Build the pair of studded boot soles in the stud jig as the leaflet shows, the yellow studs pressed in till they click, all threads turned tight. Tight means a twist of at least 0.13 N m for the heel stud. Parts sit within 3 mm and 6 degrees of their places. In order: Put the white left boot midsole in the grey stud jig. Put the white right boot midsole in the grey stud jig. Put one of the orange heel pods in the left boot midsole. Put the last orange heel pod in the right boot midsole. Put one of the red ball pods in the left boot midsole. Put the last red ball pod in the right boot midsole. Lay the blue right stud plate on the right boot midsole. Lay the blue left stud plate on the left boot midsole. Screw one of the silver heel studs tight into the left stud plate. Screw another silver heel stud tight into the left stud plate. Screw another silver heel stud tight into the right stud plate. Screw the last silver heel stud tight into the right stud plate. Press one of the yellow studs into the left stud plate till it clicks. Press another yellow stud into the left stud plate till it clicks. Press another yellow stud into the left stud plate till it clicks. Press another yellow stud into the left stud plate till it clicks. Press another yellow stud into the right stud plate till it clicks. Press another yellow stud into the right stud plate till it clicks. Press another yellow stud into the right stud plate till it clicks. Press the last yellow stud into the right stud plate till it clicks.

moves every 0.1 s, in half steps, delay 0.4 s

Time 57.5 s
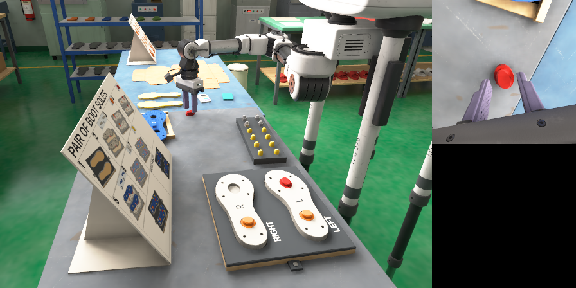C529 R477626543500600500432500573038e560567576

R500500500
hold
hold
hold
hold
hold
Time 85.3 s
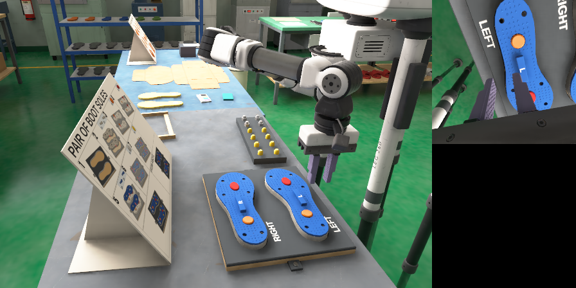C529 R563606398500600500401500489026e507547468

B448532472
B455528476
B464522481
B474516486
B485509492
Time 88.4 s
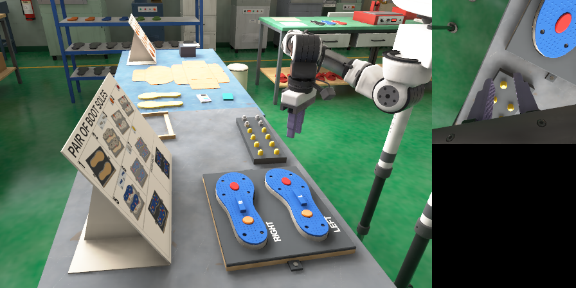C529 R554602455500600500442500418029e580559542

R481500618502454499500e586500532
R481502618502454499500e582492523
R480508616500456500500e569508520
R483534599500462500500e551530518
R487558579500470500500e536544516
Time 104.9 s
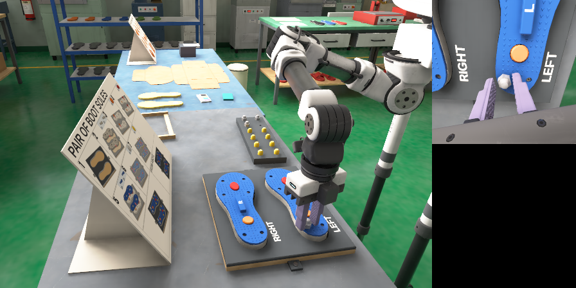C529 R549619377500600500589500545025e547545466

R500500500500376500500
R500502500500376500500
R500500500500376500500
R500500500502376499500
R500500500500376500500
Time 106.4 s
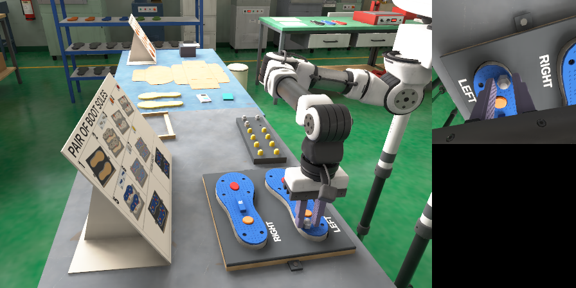C529 R549619377500600500406500465025e543563467

R500500500500376500500
R500502500500376500500
R500500500500376500500
R500500500500376500500
R500500500502384499475
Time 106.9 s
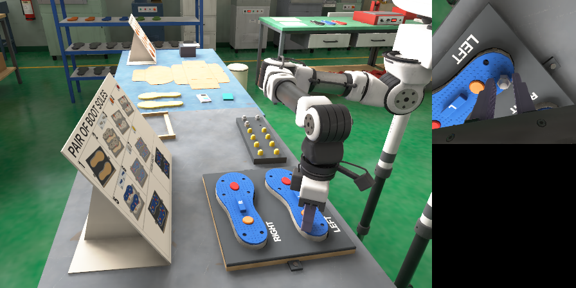C529 R549619377500600500487500401025e542566467

R500500500502424499500
R500500500500468500500
hold
hold
hold
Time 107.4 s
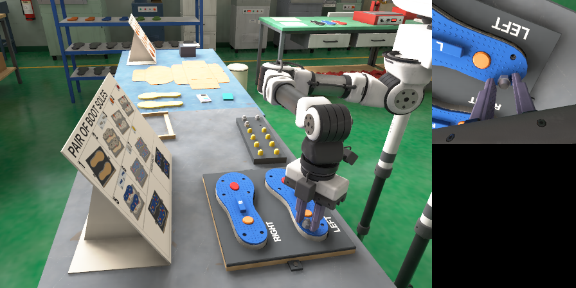C529 R549619377500600500579500439025e542569466

R500500500500550500500e500500500
R500500500500598500500
R500500500500622500500
R500500500500622500500
R500500500501624502500e501490502
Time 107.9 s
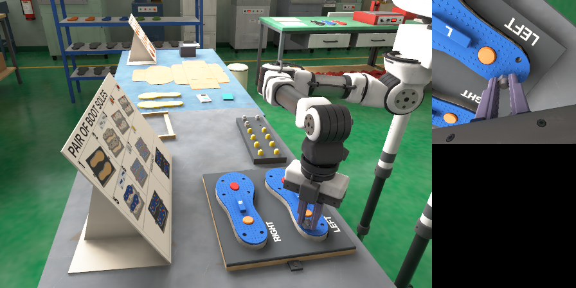C529 R549619377500600500576500435016e542569466

R500500500501624502500
R500500500501624502500
R500500500500624500500
R500500500500624500500
R500500500501624502500
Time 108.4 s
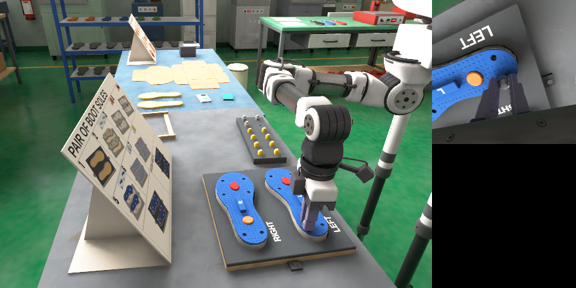C529 R549619377500600500479500402016e542566466

R500500500501624502500e502488499
R500500500501624502500
R500500500500624500500
R500500500500624500500
R500500500501624502500
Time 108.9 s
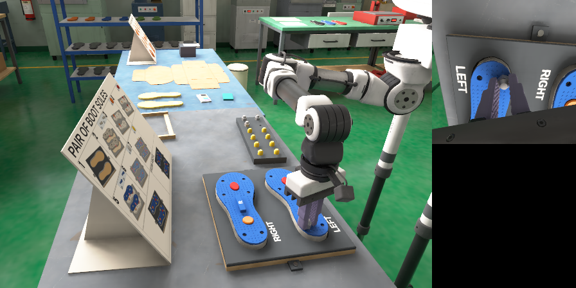C529 R549619377500600500404500473016e543562467

R500500500501624502500
R500500500501624502500
R500500500500624500500
R500500500500624500500e505480497
R500500500501624502500
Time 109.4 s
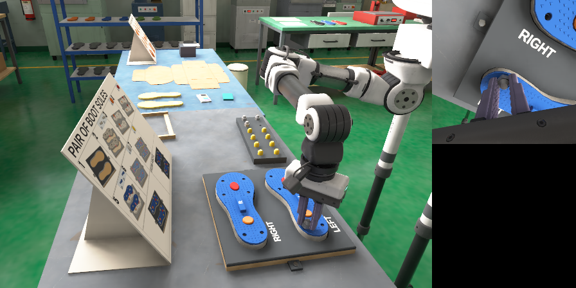C529 R549619377500600500432500573016e544557467

R500500500501624502500
R500500500500624500500
R500500500500624500500
R498500501500616500510
R500500500500576500509e505484497
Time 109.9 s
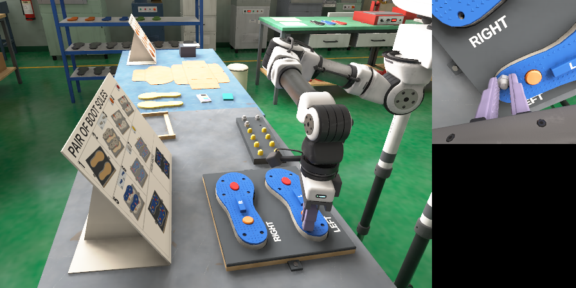C529 R549619377500600500533500594016e545551467

R500500500500532500500
hold
hold
hold
R498500501500492500500
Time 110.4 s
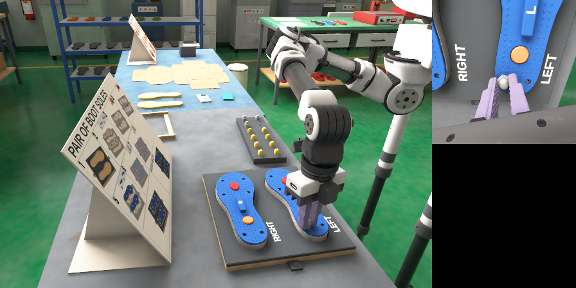C529 R549619377500600500590500544020e547546466

R498500501500452500500
R500500500500408500500
R500500500500382500500
R500500500500376500500
R500500500500376500500
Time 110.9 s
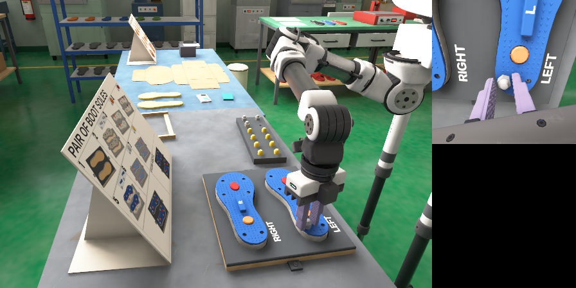C529 R549619377500600500584500554025e547547466

R500500500500376500500
R500500500500376500500
R500500500501376502500
R502500499500376500500e494526501
R500500500500376500500
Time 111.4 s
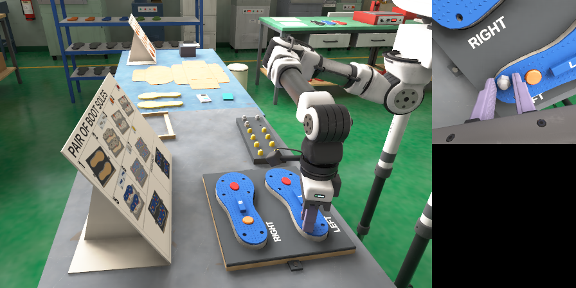C529 R549619377500600500493500600025e545554467

R500502500500376500500
R500500500500376500500
R500500500502376499500
R500500500500376500500
R500500500500376500500
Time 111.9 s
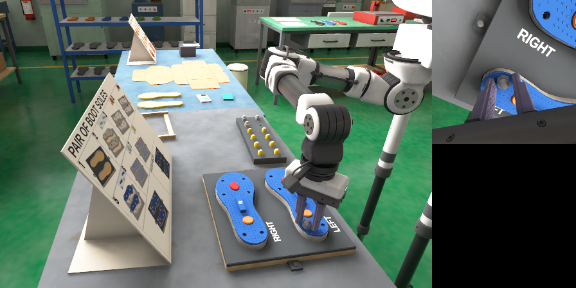C529 R549619377500600500408500540025e543560467

R500500500500376500500
R500502500500376500500
R500502500500376500500
R500500500500376500500
R500500500502376499500e497522495
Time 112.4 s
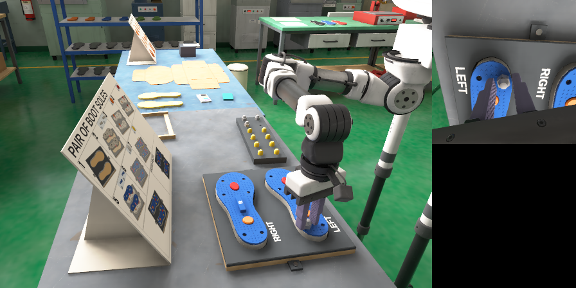C529 R549619377500600500422500437025e543564467

R500500500502376499500
R500500500500376500500
R500500500500376500500
R500500500500384500475
R500500500500424500500
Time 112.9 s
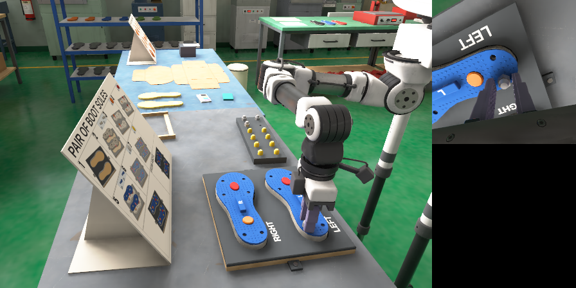C529 R549619377500600500520500402025e542568466

R500500500500468500500
hold
hold
hold
hold
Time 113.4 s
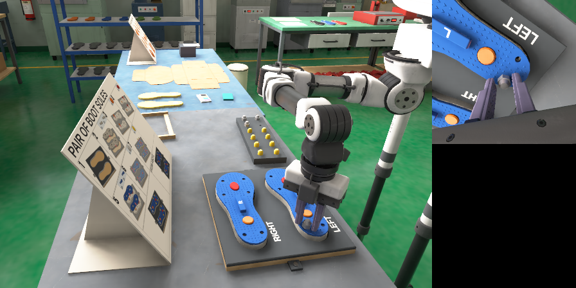C529 R549619377500600500583500444025e542570466

hold
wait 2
R500500500500548500500
R500500500500598500500
R500500500500622500500
R500500500500624500500
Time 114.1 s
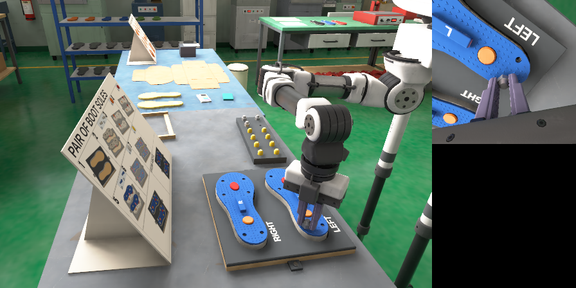C529 R549619377500600500583500444016e542570466

R500500500500624500500
R500500500500624500500e501494502
R500500500500624500500
R500500500501624502500
R500500500501624502500
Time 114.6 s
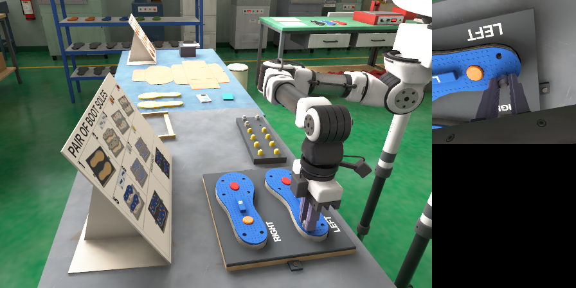C529 R549619377500600500490500401016e542567466

R500500500500624500500
R500500500498624501500
R500500500501624502500
R500500500501624502500e502488499
R500500500500624500500
